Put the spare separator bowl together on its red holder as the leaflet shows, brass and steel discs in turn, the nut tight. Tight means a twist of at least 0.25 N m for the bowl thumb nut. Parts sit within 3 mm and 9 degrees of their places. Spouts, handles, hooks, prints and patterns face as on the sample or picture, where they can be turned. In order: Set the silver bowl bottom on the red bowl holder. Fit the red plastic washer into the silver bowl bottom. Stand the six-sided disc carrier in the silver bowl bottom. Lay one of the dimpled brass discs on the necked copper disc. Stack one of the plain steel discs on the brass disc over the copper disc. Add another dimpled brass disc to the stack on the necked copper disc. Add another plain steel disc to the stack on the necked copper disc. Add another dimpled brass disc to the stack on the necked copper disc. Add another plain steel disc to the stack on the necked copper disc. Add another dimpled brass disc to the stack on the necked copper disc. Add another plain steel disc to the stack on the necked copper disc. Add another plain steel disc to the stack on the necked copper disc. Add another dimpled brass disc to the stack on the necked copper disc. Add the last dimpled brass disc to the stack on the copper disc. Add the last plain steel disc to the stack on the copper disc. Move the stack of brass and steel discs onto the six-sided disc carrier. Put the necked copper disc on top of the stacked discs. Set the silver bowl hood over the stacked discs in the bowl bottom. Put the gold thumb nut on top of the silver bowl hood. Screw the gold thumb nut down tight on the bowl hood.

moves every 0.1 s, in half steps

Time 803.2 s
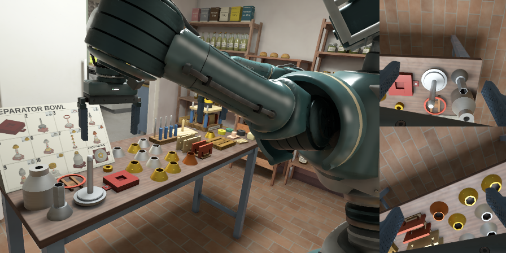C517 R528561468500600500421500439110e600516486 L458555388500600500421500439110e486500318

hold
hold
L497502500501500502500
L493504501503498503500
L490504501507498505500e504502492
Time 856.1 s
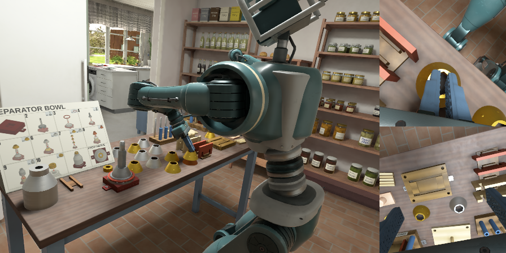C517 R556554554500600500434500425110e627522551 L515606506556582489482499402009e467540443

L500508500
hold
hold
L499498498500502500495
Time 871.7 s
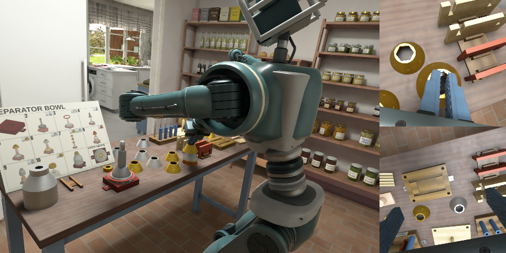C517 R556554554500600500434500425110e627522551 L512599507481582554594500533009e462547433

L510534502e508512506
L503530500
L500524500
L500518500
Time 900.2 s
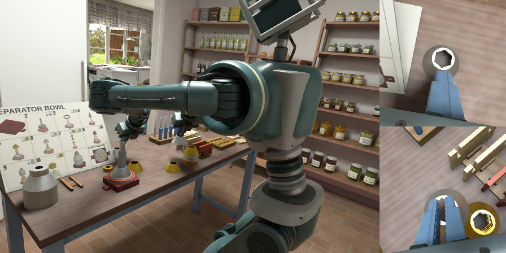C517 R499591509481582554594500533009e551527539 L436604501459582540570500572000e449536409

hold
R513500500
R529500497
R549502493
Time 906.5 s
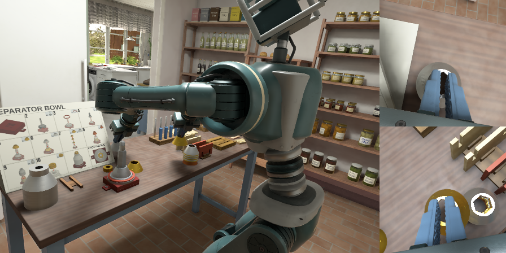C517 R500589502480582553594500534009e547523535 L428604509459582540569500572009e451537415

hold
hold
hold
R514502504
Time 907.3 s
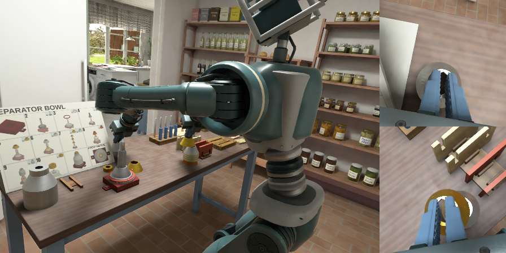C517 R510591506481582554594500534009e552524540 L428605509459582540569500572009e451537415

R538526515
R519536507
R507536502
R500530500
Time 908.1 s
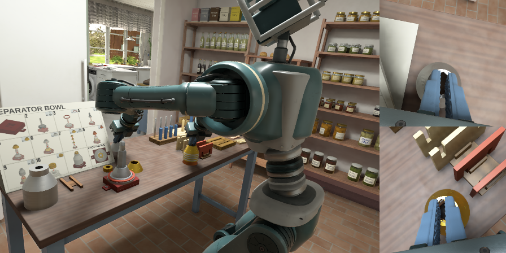C517 R514600507481582554594500534009e555529542 L428605509459582540569500572009e451537415

R499500498501500502495
hold
R500500500
hold
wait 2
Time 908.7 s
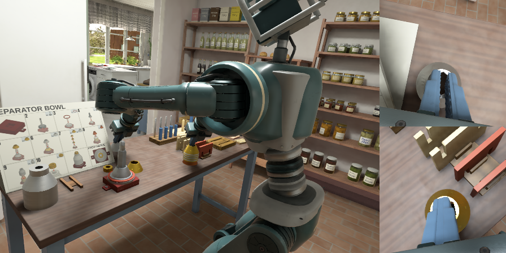C517 R514600507480582554594501534000e555529542 L428605509459582540569500572009e451537415

R500488500e496484498 L514496498500502500500
R501476504e504480505 L531492497500506500500
R505464522500498500500e525470518 L559484495500512500500e496496493
R510458549500496500500 L583478490500516500500e494488484
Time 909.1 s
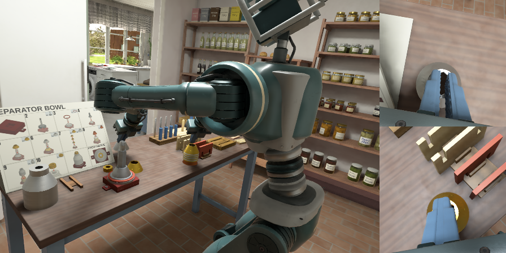C517 R514596509480582554594501534000e557525543 L435603508460582541572500569009e450536414

R516462581502492499500 L609472487500522500500e494482487
R518468602502490499500 L625468487500524500500
R523478614500490500500 L629468488500524500500
R523488617500490500500 L630468487500524500500
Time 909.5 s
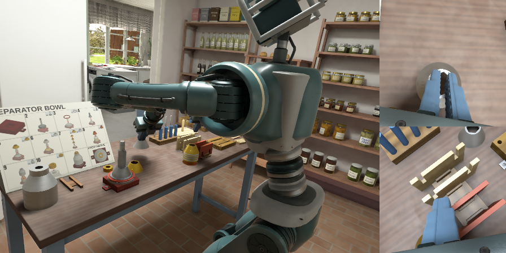C517 R518589529477582553592500540000e578518552 L459597505467582547582500557009e450533412

R523502617500490500500e615494521 L630466487500526500500e505484519
R520512617500490500500e601500512 L627468487500526500500e508482528
R519530612500490500500e586512506 L617472487500524500500e511486535
R518544605502490499500e568520503 L600476489499520498500
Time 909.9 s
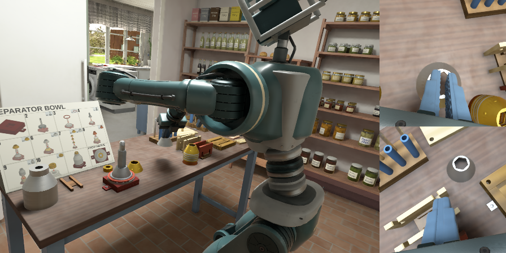C517 R522591553473582551589500546000e600519556 L486590503476582553591500541009e451531418

R517550588502490499500e547522500 L572482492499514498500
R513548568500492500500e531520500 L545490494500508500500
R509538545501494502500e518514500 L522496498
R506524526
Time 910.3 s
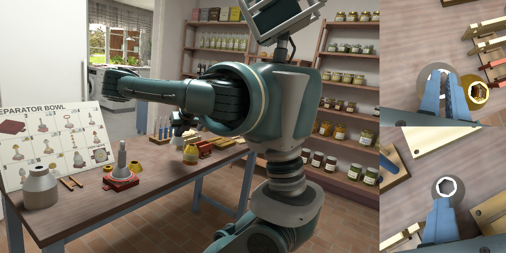C517 R525601568470582549586500552000e607523556 L497588501480582554594500534009e453529422

R503512510
R500504503500500500500
hold
hold
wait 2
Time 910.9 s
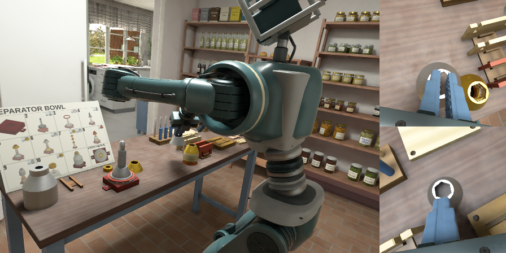C517 R525603570470582549585500552000e607523556 L497588501480582554594500534009e453529422

L510500502
L522500508
L538502515499500498500
L549502521
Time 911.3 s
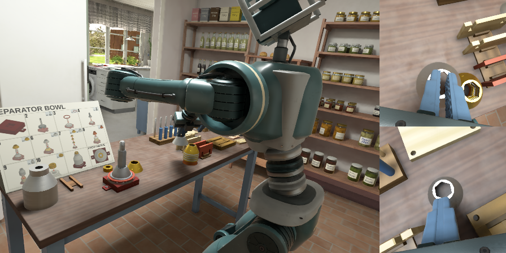C517 R525603569470582549585500552000e607523556 L501588503480582554594500534009e455530426

L558504522
L556506521
L540518516
L521530509
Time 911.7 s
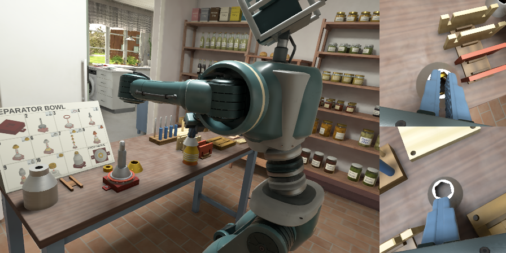C517 R525603570470582549585500552000e607523556 L512590507481582553594500534009e461533437

L507534502
L504530499
L502524499e503506503
L500516500e503502503
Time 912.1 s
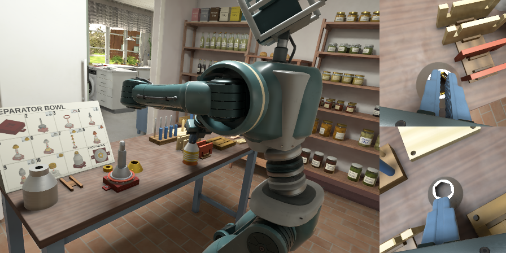C517 R525603569470582549585500552000e607523556 L513597507480582553594500534009e462537438

L500508500
L500502500
hold
L500498500500500500495
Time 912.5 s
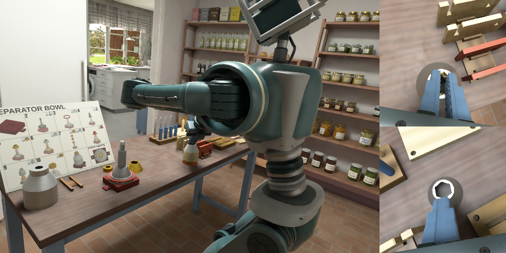C517 R525603569470582549585500552000e607523556 L513598508481582553594500534009e462537438

hold
hold
hold
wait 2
R503504500 L500490500
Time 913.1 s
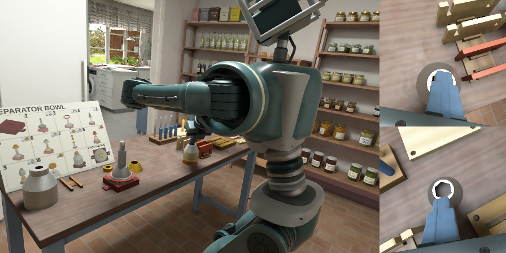C517 R525603569470582549585500552000e607523556 L513598508480582553594500534000e462537438

R504508499 L495480497500498500500
L473478483500484500500
R502502499 L446486467500466500500
L420502452500450500500
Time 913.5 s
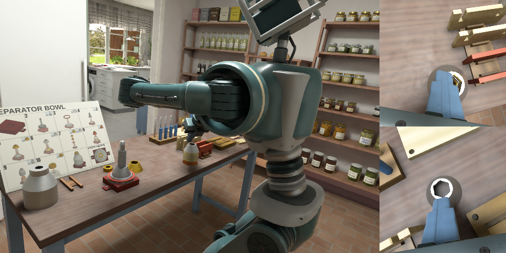C517 R526604569470582549585500552000e608524556 L507594504474582551589500545000e460536435

L404516439500440500500e477512457
L399522433498434501500e474510454
L399522433498434501500
L401522432500434500500
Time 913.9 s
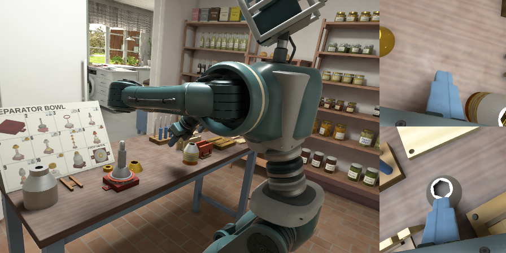C517 R526604569470582549585500552000e608524556 L487598491455582534560500580000e455539425

L401522432501436502500
R500500500 L412520438500442503500
L427516447498450501500e489508462
L449510462500464500500e493498477
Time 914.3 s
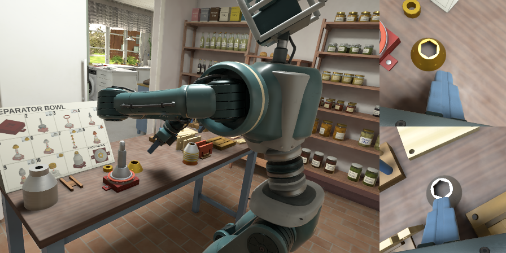C517 R526604569470582549585500552000e608524556 L468602478444582512522500598000e452542415

L468506477500478500500e496498485
L485504489498490501500
L495502497
L500500500500500500500
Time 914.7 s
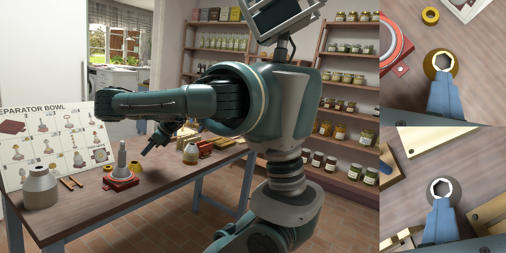C517 R526604569470582549585500552000e608524556 L464603474443582506511501599000e451542413

hold
R498502501 L500500500
R495506507 L491504502
R492512515 L481512503
R482520525 L467522504
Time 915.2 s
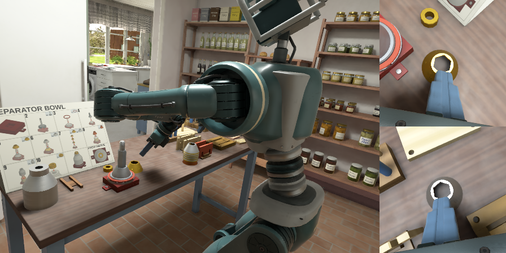C517 R525605571470582549585500552000e607525556 L462604475443582506512500599000e451542412

R474528535499500498500 L460528505
R477530532 L463530505
R487528522 L474528503
R495524509e487506500 L488524502
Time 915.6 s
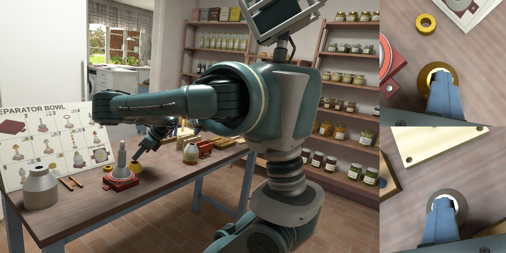C517 R521611577471582549585500552000e601527556 L455610476443582506512500599000e451544410

R498518504e492506499 L497520500
R500510500e496500501
R502504499498500501511 L503504500500500500511
hold
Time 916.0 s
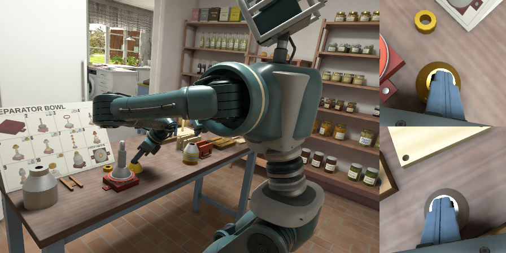C517 R521614577470582549585500552004e600528556 L454613476443582506512500599004e451545410

R500498500500500500500 L500498500
hold
hold
hold
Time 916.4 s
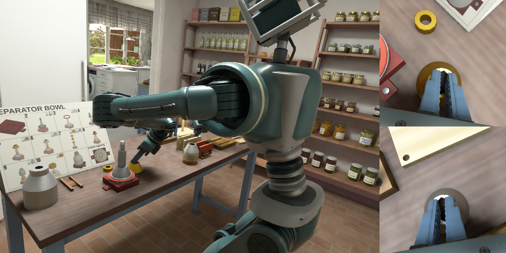C517 R520614577470582549585500552009e600528556 L454612476443582506512500599009e451545410

R500494500 L500488500
R500484500 L503474503501502502500
R500472500 L515458511501512502500
R500468500 L534446521500526500500
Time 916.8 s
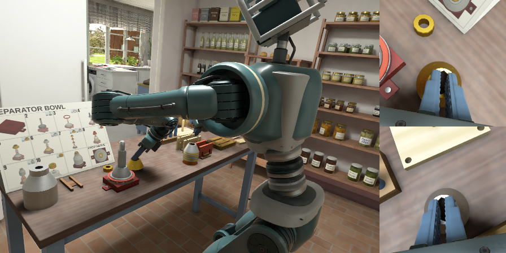C517 R520611577470582549585500552009e601526556 L456608477443582509515500599009e450543409

R500472500 L558448538500544500500e497464515
R501478502 L577458551500558500500
L585462554500566500500
R500496500 L589462553500566500500
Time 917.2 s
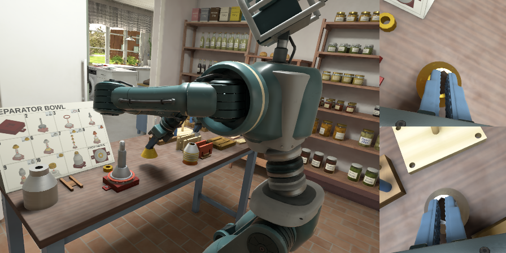C517 R521606577470582549585500552009e603524556 L470598486451582530552500586009e450537414

L588462552500566500500
L588464552500566500500e506474526
L582464548500562500500e506470526
L574468542500554500500e508476525
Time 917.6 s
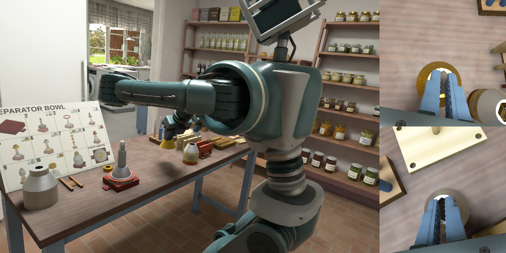C517 R520606577470582549585500552009e602524556 L488590497469582549585500553009e452531419

L557478530499540498500e505480519
L535486520502526499500
L515494508502512499500
hold
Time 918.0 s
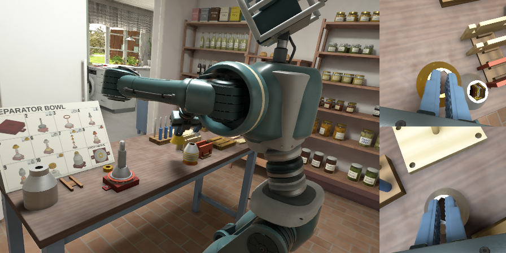C517 R521606577470582549585500552009e602524556 L497587501481582554594500534009e453529422

L500498500500500500500
L500500500
hold
L508500504
L521502506
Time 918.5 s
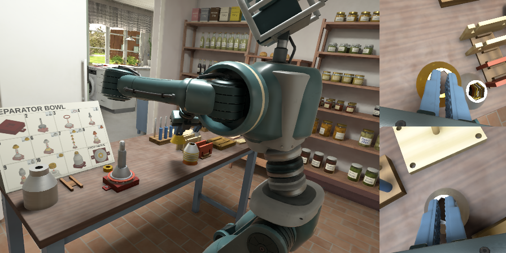C517 R521606577470582549585500552009e602524556 L498587502481582554594500534009e453529423

L537502513
L550504518498500501500
L558506522
R500500500 L555510522
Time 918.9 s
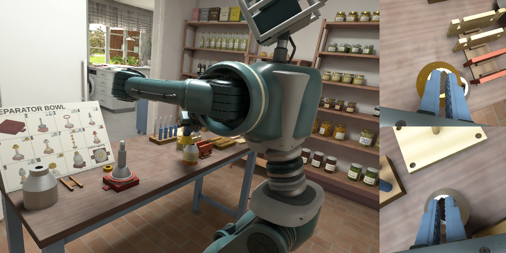C517 R521606577470582549585500552009e602524556 L507588505480582554594501534009e458531432

L538518515
L521528506e514510520
L507534502e506514508
L503530500
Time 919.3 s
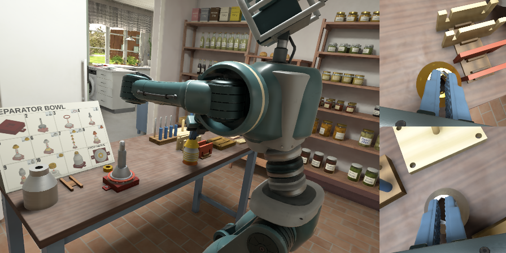C517 R520606577470582549585500552009e602524556 L513593507480582554594501534009e462534438

L502524499
L502516499
L500508500
hold
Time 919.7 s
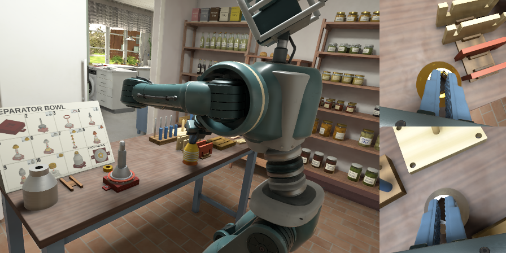C517 R521606577470582549585500552009e602524556 L513597507480582554594501534009e462536438

hold
L500500500500500500495
hold
hold
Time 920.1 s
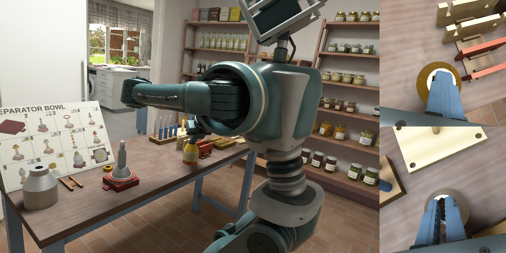C517 R521606577470582549585500552009e602524556 L513597507480582554594501534000e462536438

hold
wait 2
L500488500
L500472500
L498448501
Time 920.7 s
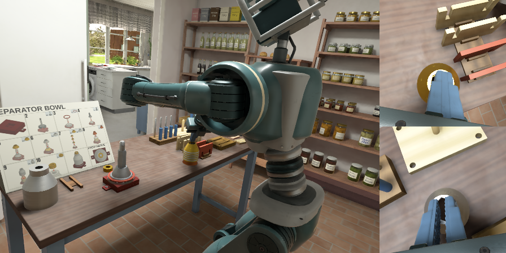C517 R521606577470582549585500552009e602524556 L513593507480582554594501534000e462535438

L500426500
Re500498500 L500402500e496438498
R500498500 L500386500e500428497
R500488500e503494500 L498378501e499430493
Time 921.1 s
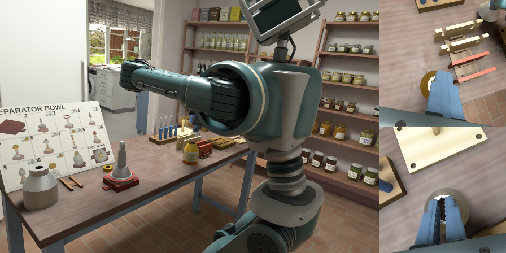C517 R521606577470582549585500552009e603524556 L513572507480582554594500534000e461523437

R502474499 L500380500e505432493
R497442497 L498378501e506432492
R498424488500502500500 L498380501
R491406471500504500500 L498376501
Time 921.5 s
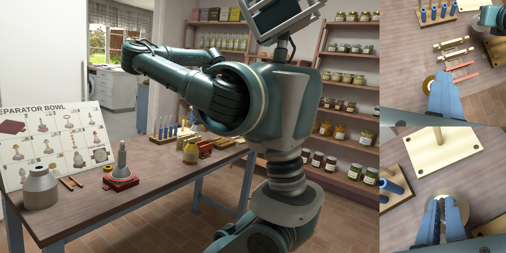C517 R520593576471582549586500551009e605520556 L513546508481582554594500533000e462510435

R484412450500506500500e492462496 L498380501498498501500
R474436420500508500500e461464497 L498380501
R466466398500510500500e431472495 L500382503
R462490383500510500500e414484494 L500396500
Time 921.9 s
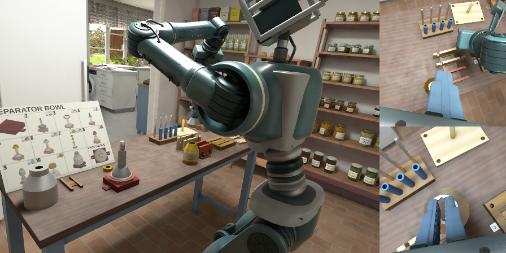C517 R514582558474582551589500546009e598513555 L513521508480582553594501534000e466497434

R461496382500508500500e399488486 L500414500
R462500377500508500500e390494478 L500438500
R464500379500510500500e389492471 L498462501
R463502382500510500500 L498484501
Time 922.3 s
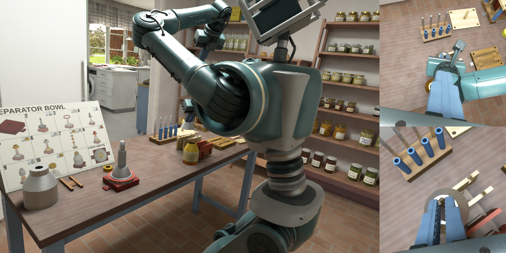C517 R506581533477582553592500540009e576511551 L513509508480582553594501534000e470490433

R463504385500508500500 L501494502
R468514396499508498500
R473522415499506498500 L500500500
R481524443498504501500
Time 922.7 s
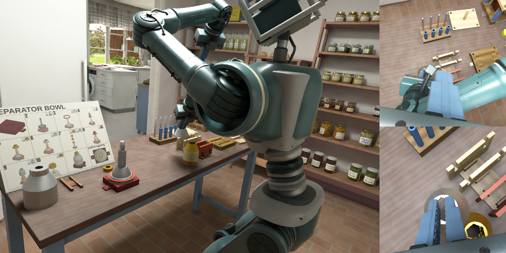C517 R500585512480582554594499535009e555514541 L513509508480582553594501534000e470490434

R489518465498502501500
R496510485
hold
R500500500500500500500
hold
R503500500
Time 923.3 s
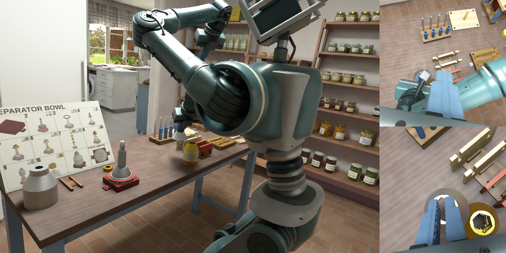C517 R499586510481582554594500534009e551516538 L513509508480582553594501534000e470490433

R513500500e503492500
R527502495
R548504491
R562508490500502500500
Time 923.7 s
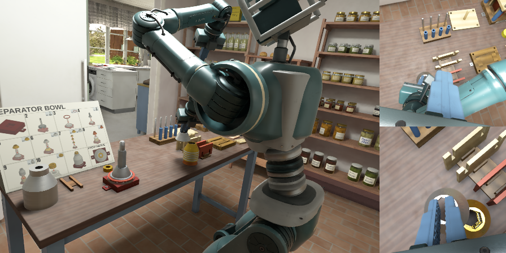C517 R505587509480582554594500534009e553515539 L513509507480582553594501534000e470490433

R558516491
R540526492
R520534496
R507538499
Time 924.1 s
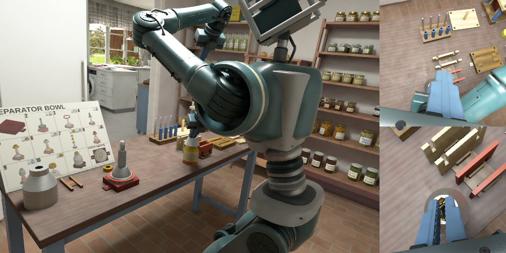C517 R514592507481582554594500534009e554519541 L513509508480582553594501534000e470490433

R500530500
R500520500
R500510500
hold
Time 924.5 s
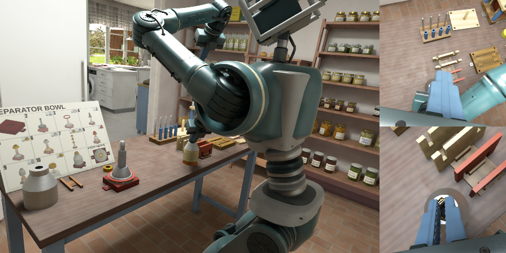C517 R514597507481582554594500534009e553522540 L513509508480582553594501534000e470490433

hold
R500500500500500500495
hold
hold
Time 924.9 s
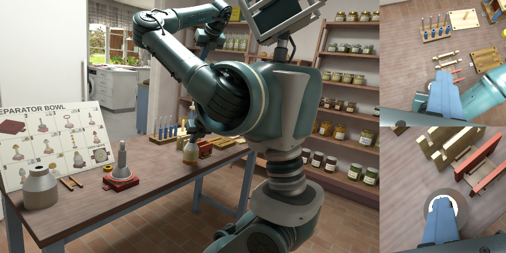C517 R514597507481582554594500534000e553522540 L513509508480582553594501534000e470490433

hold
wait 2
R500488500
R503472503
R514452517e527458514
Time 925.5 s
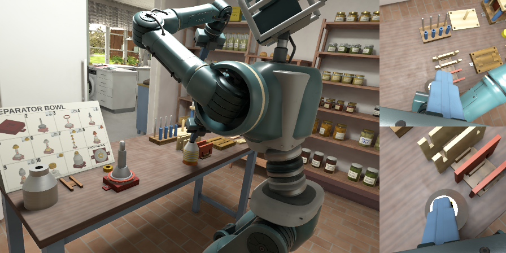C517 R514594507481582554594500534000e554520541 L513509508480582553594501534000e470490433

R528436534e554448530
R545424554e586446540
R554418567e613446544
R559416573e632450538
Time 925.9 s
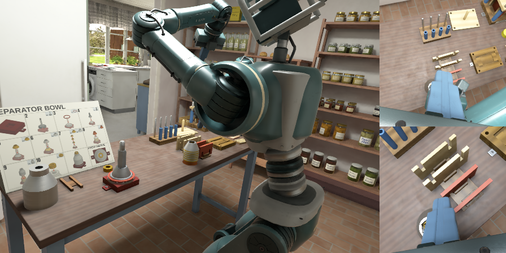C517 R522579517481582553594500534000e571509548 L513509508480582553594501534000e470490433

R559416573e639462529
R560414575e646474518
R559416573e644486507
R559416573e641500497
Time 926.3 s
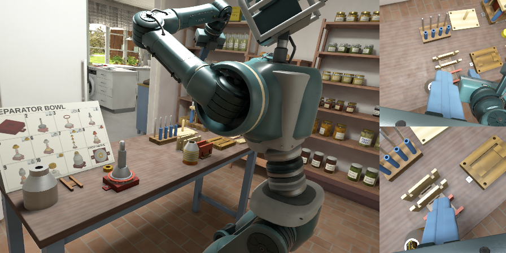C517 R535561533480582553594500534000e602503552 L513509508480582553594501534000e470490433

R559416573e630512487 L500502500500502500540
R560414575 L500512500500506500540
R559416573 L501530502500514500540
R554426564 L503558503500526500540
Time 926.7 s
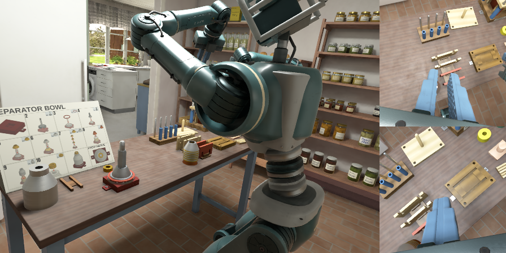C517 R547543548480582553594501534000e626507549 L513512508483582554596501529020e468492433

R544438555 L501584502499538498540
R529456538 L501608502499550498540
R518472524 L504622502499556498540
R509488511 L506630500502560499537
